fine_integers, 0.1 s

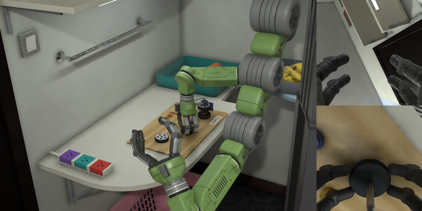R 367 -191 785, 0 0 -100, -38 92 0, 48, tips 19 -31 131, 18 32 131, -18 33 133, -18 -30 130. L 409 450 1153, 43 -53 73, 89 11 -45, 61, tips 19 39 147, 18 -39 147, -18 -39 147, -18 39 147. Base. Camera 233 1407 1697, 14 -89 -44, -99 -14 -4
36671,-19073,78461,-6134,30811,-44,4767,1866,-3124,13111,1842,3243,13119,-1842,3295,13331,-1842,-3034,13050,40930,45046,115306,706,8333,-15148,6130,1881,3854,14661,1842,-3877,14666,-1842,-3884,14666,-1842,3897,14664,0,0,0

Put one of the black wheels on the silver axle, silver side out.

36692,-19045,80918,-6130,30807,-51,5268,1866,-3421,13262,1842,3546,13475,-1842,3541,13784,-1842,-3339,13250,40891,45048,115318,707,8331,-15147,6183,1880,3871,14662,1842,-3863,14672,-1842,-3939,14671,-1842,3949,14663,-7,6,-1
